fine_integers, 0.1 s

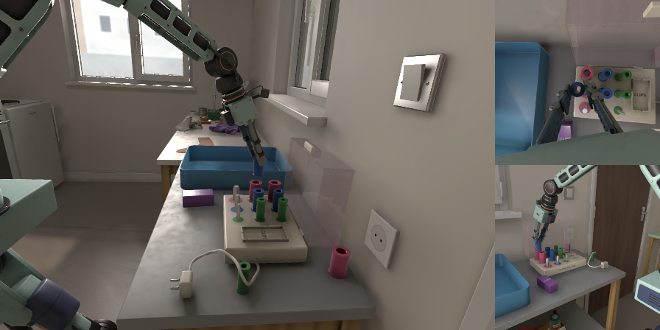R 609 294 181, 41 11 -90, 31 -95 3, 31. Base. Camera 504 -469 415, 9 94 -32, 100 -8 5
60921,29354,18092,-29888,-4847,-6736,3064,0,0,0

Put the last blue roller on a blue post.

57447,25301,19192,-29719,-5175,-6455,2512,-22,12,1
